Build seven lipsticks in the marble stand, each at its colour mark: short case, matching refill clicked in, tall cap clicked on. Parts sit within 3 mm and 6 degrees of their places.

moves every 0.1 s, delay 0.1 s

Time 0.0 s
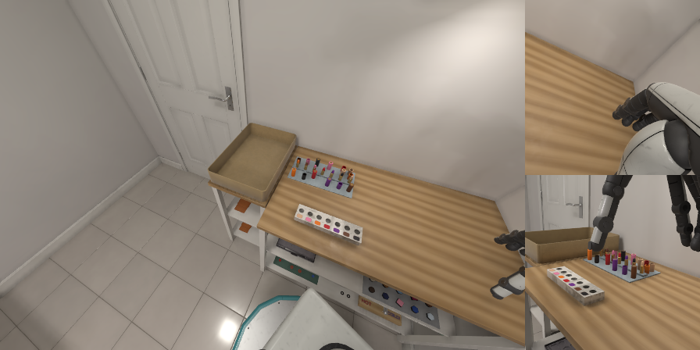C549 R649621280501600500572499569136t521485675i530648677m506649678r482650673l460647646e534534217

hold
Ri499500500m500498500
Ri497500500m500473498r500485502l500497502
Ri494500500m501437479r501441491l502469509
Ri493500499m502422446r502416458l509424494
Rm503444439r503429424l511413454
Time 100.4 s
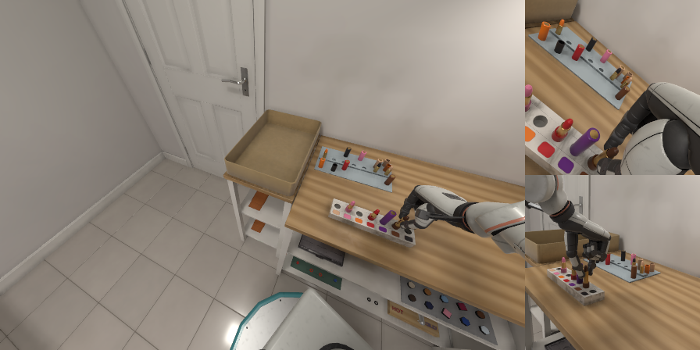C549 R616630318503600505533495594001t521550676i523581678m509564589r485560580l469559573e540530214

R500502500
hold
hold
hold
R500502499t502521493i504478492r500501499
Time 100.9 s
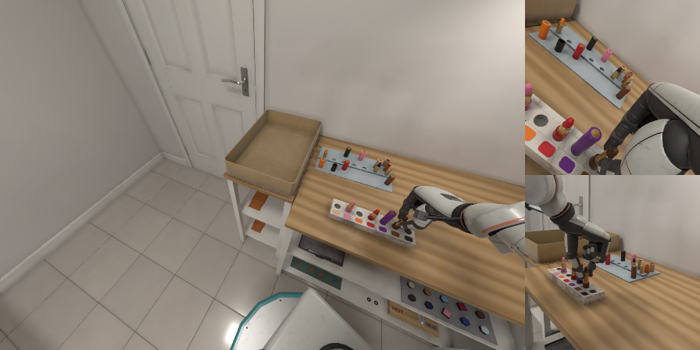C549 R616631318503600505533495594001t521550676i523581678m509564589r485560580l469559573e540530214

R500505499t502522492i504477491
R500506499t502523492i504476491
R500506499t503523492
R500506499
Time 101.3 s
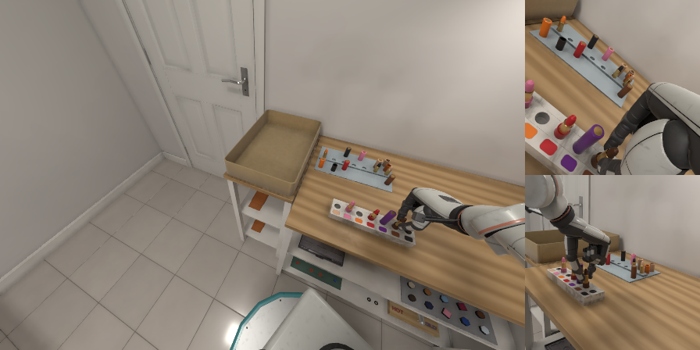C549 R616633318503600505533495594001t521550676i523581678m509564589r486561580l469559573e541530215

R500506500
R500507499
R500509499
R499509499
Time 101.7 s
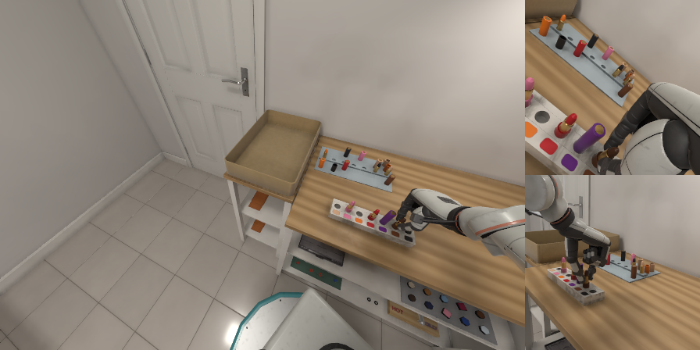C549 R616634318503600505534494594001t521550676i523581678m509564589r486561580l469559573e541530216

hold
hold
R499503499t501517495i503482494
R499499499t500506498i501494498
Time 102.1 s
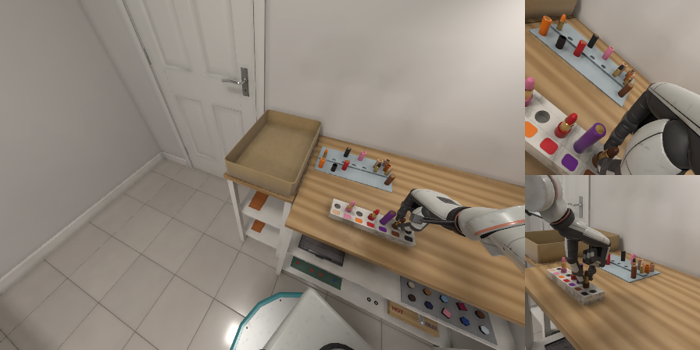C549 R616634318503600505534494594001t521550676i523581678m509564589r486561580l469559573e542530216

R500499499t500499500i500501500
Rt500499500
Rt500498500i500501500
Rt500498500i499502500
Rt500494500i499507499m500499502r500499502l500499502
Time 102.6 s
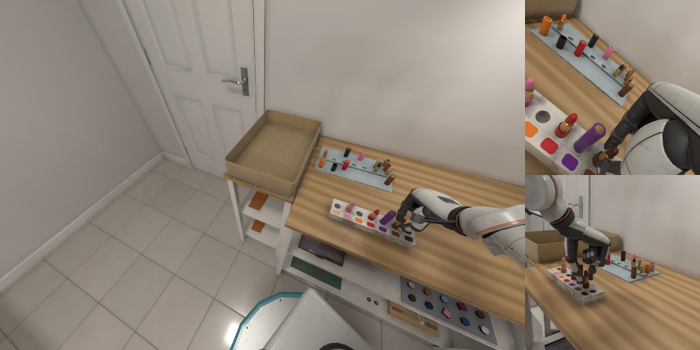C549 R616634318503600505533494594005t521548676i522583679m509564589r486561580l469559573e541530215

Rt500489500i498514499m500501505r500496504l500498505
R500493500t500488500i499514499m500500507r500497508l500498504
R500486500t500492500m500496508r500499506l501498508
R501476500i500503500m499498509r500500504
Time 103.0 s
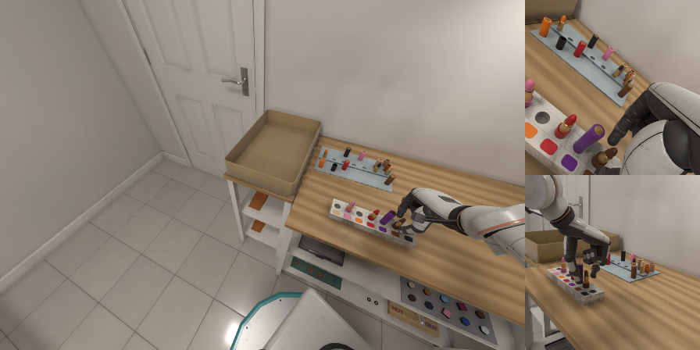C549 R616632318503600505533494594023t521536676i521597678m509564595r486557586l469557577e541530215

R502471502500499500500r500500503l501499506
R506474514500496500500m500502505r500500503
R510482527499492501500m500500503r500500503
R515493540499488501500m500500503r500500503
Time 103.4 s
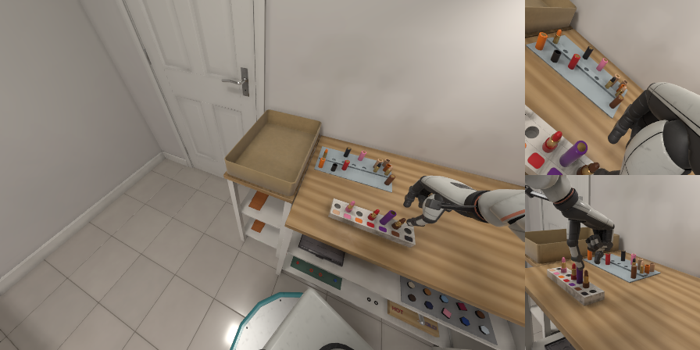C549 R618621322503600505530494595025t521534676i521599678m509562603r486557590l469555584e540530214

R518501547499486500500r500500503
R518505549499485500500
R518505549500484501500
R519505549501484501500
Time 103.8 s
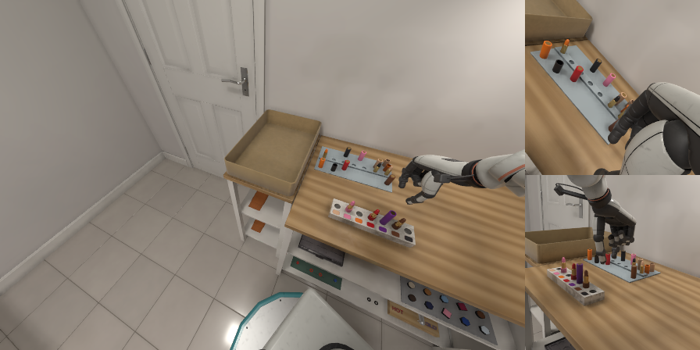C549 R625621342502600502508498600025t521534676i521599678m509562605r486557593l470556584e557530231

R519506549501484500500
R519506550501484500500
R518505549501485500500
R517505545501486500500
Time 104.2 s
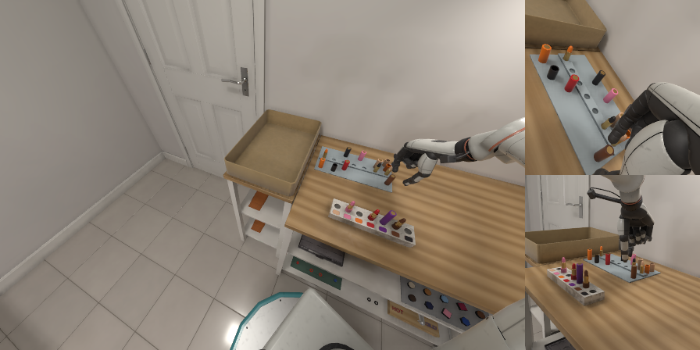C549 R632623361501600501487499599025t521534676i521599678m509562605r486557593l470556584e575539252

R515504541501487500500
R514503537501489500500
R513503532501491500500
R511503528501493500500
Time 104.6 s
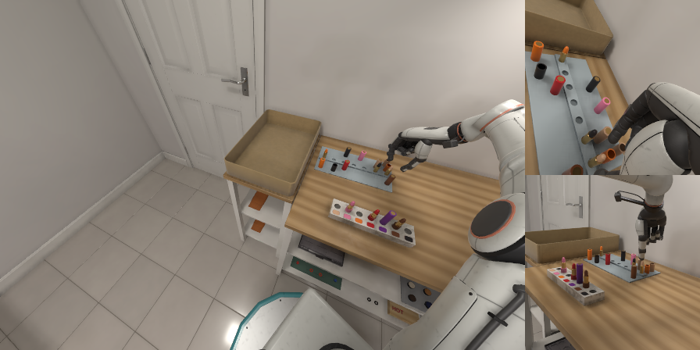C549 R639626381500600499466501594025t521534676i521599678m509562605r486557593l470556584e589555270

R509503522501496500500
R505504514
R503502507502500500500
R501500502
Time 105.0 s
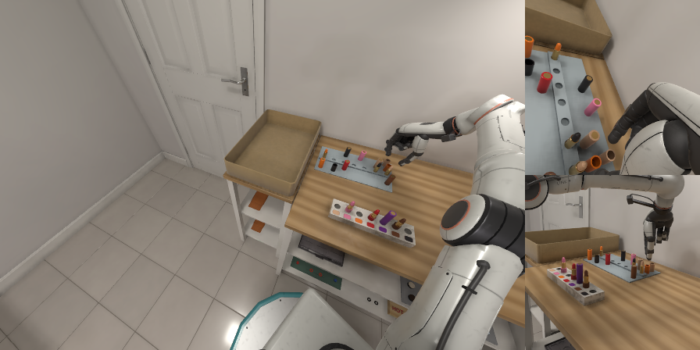C549 R642627389500600499460501592025t521534676i521599678m509562605r486557593l470556584e596570280

hold
hold
R499506499t500501500
R499514499t500504500i500496500
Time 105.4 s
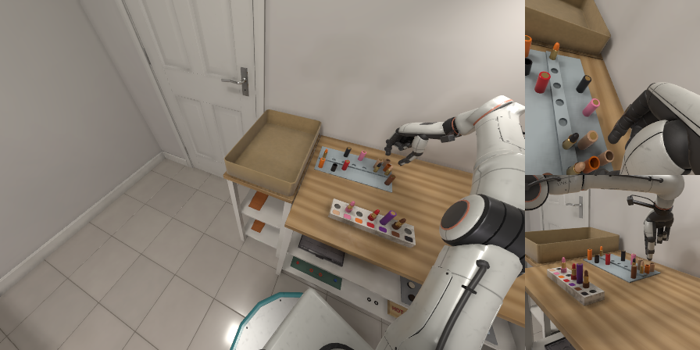C549 R643628390500600501461499592025t521534676i521599678m509562605r486557593l470556584e596571280

R499521499
R499523498t500504500i500496500
R499519498t500503500i500496500
R500512498t500503500i500496500
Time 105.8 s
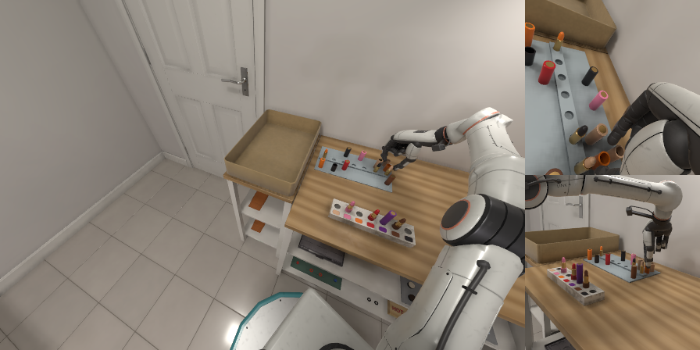C549 R642637389500600500461500592019t521539676i522596678m509562605r486557593l470556584e596570280

R500504499t500503500i500496500
Rt500503500i500496500
Rt500503500i500496500
Rt500503500i500495500
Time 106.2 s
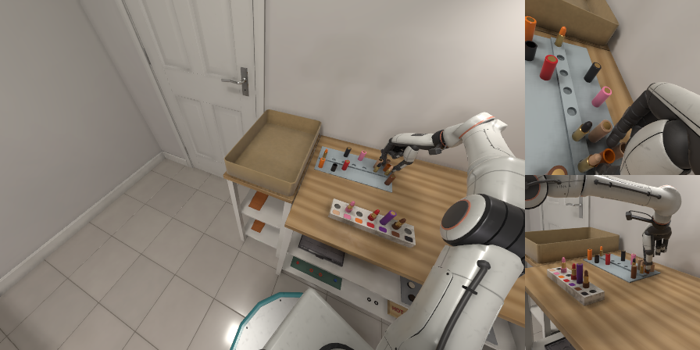C549 R642640390500600501461499592014t521542676i522592678m509562605r486557593l470556584e596570280

Rt500503500i500495500
Rt500503500i500495500
Rt500503500i500495500
Rt500500501i500499500
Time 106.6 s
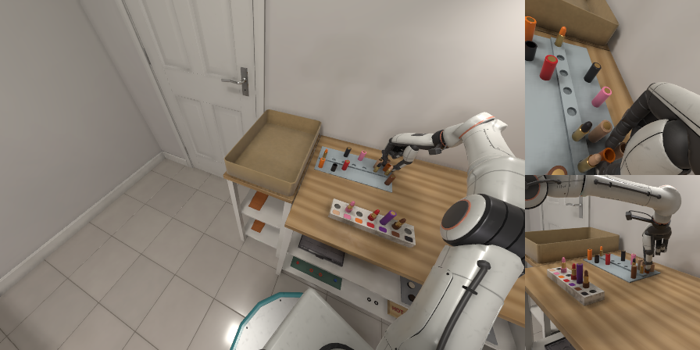C549 R642639390500600501461499592007t522545676i522586678m509562605r486557593l470556584e596570280

Rt500503499i501496498m500500499r500500499
Rt500509497i501492497m500500496r500500496l501501497
Rt501513496i502489496l501501496
Rm500500495r500500496
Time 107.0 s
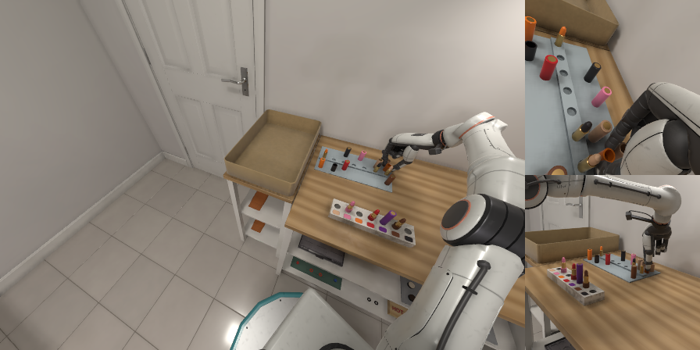C549 R642639390500600501461499592006t521546676i522584678m509562603r486557591l470556582e596570280

Rt501511497i502489497m500500495r500500496l501501496
Rr500500496
R500494499m500500496r500501496l500501497
R499486499m500500496r500501496l500501497
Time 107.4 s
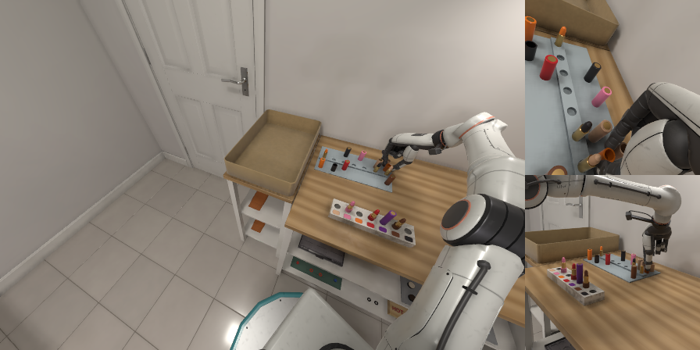C549 R642639390500600501461499592005t521547676i523584678m509562598r486557586l470557578e596570280

R499473498
R498462497500501500500m500500496r499501496l500501497
R495457493500503500500m500500496l500501497
R490460489500503500500
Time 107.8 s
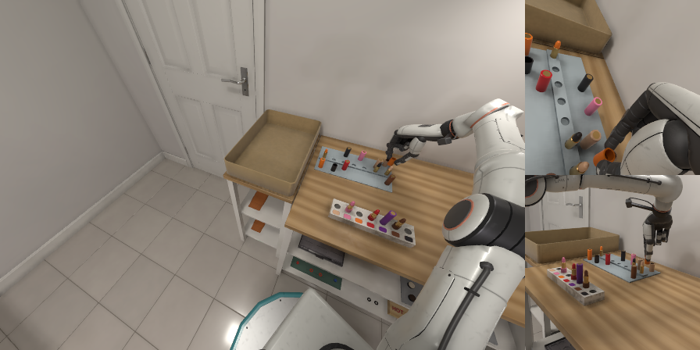C549 R642627389500600501462499592005t521547676i523584678m509563593r486558582l469559574e595569279

R484473482500503500500m500501497r500502498
R479487475500503500500
R474497469500503500500
R471501466500503500500
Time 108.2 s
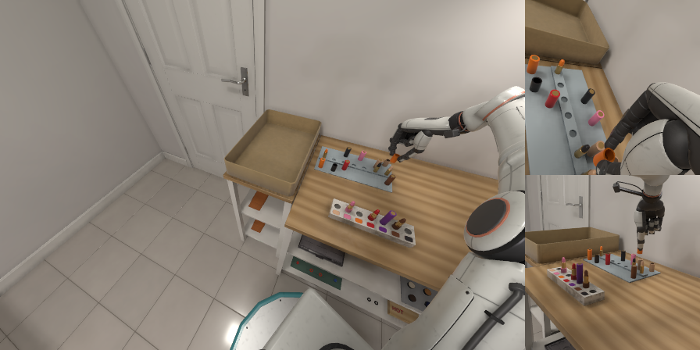C549 R634618381501600501466499594006t521547676i523584678m509564590r486560580l469559573e588555271

R468502463500503501500
R467502461500504501500
R466502461499504501500
R465503461499504501500
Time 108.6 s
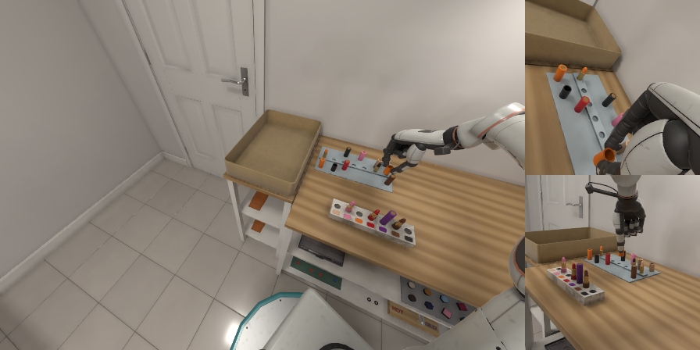C549 R621619365500600503472497596006t521547676i523584678m509564589r486560580l469559573e574540255

R465503461499503500500
R466502461499503500500
R466502461499504501500
R466503461499504501500
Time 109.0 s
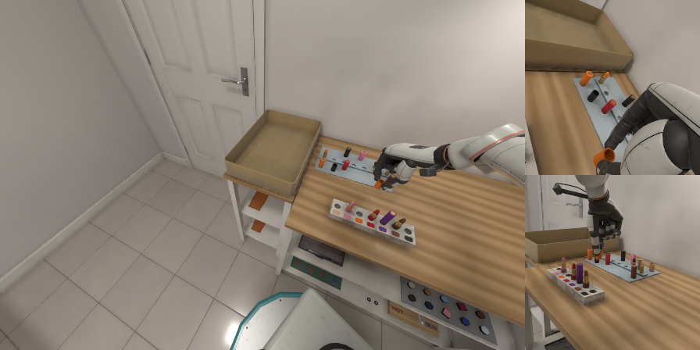C549 R606621349501600503478497597006t521547676i523584678m509564589r486560580l469559573e560532238

R468504463499503501500
R470505466499503501500
R476512473499502501500
R485521483499501501500
